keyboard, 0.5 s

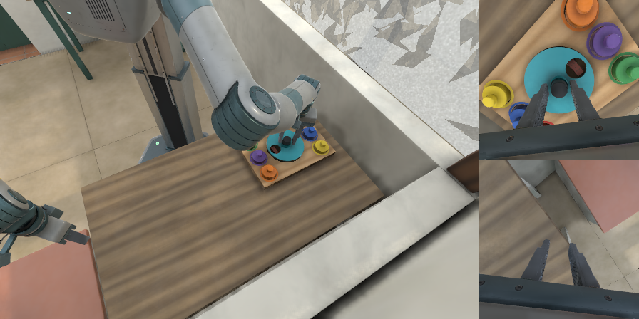R -455 705 134, 0 100 0, -96 0 28, 38. L 209 734 513, 0 100 0, -99 0 12, 43. Base. Camera 804, 3 87 50, 100 -3 0

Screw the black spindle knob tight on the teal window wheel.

L> d1 q63
